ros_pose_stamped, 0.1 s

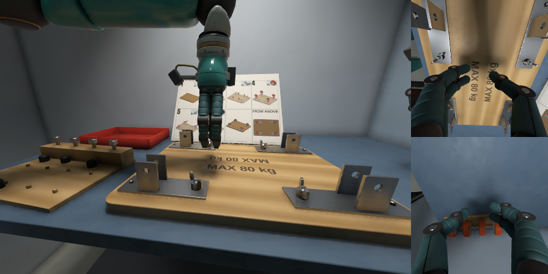R 504 -410 135, 0 -13 -99, 100 -2 0, 35, tips 0 -27 146, 12 25 147, -12 26 147. L 471 35 83, 0 1 -100, 100 1 0, 34, tips 0 26 146, 12 -25 147, -12 -25 147. Base. Camera 190 12 155, 96 12 -25, 13 -99 0
right_pose: {position: {x: 0.5038, y: -0.4098, z: 0.1354}, orientation: {x: 0.714, y: 0.697, z: -0.047, w: 0.048}}
right_gripper: {position: 0.0350}
right_thumb: {thumb_x: 0.0000, thumb_y: -0.0266, thumb_z: 0.1456}
right_index: {index_x: 0.0115, index_y: 0.0253, index_z: 0.1465}
right_middle: {middle_x: -0.0115, middle_y: 0.0256, middle_z: 0.1466}
left_pose: {position: {x: 0.4706, y: 0.0350, z: 0.0829}, orientation: {x: -0.704, y: -0.710, z: -0.004, w: 0.001}}
left_gripper: {position: 0.0336}
left_thumb: {thumb_x: 0.0000, thumb_y: 0.0260, thumb_z: 0.1456}
left_index: {index_x: 0.0115, index_y: -0.0246, index_z: 0.1469}
left_middle: {middle_x: -0.0115, middle_y: -0.0248, middle_z: 0.1469}
base: {forward: 0.0000, left: 0.0000, turn_left: 0.000}

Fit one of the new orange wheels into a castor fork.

right_pose: {position: {x: 0.5262, y: -0.4586, z: 0.1285}, orientation: {x: 0.713, y: 0.696, z: -0.055, w: 0.058}}
right_gripper: {position: 0.0345}
right_thumb: {thumb_x: 0.0000, thumb_y: -0.0272, thumb_z: 0.1456}
right_index: {index_x: 0.0115, index_y: 0.0249, index_z: 0.1464}
right_middle: {middle_x: -0.0115, middle_y: 0.0257, middle_z: 0.1466}
left_pose: {position: {x: 0.4707, y: 0.0349, z: 0.0825}, orientation: {x: -0.704, y: -0.710, z: -0.004, w: 0.001}}
left_gripper: {position: 0.0341}
left_thumb: {thumb_x: 0.0000, thumb_y: 0.0262, thumb_z: 0.1456}
left_index: {index_x: 0.0115, index_y: -0.0247, index_z: 0.1468}
left_middle: {middle_x: -0.0115, middle_y: -0.0244, middle_z: 0.1468}
base: {forward: -0.0001, left: 0.0000, turn_left: 0.000}
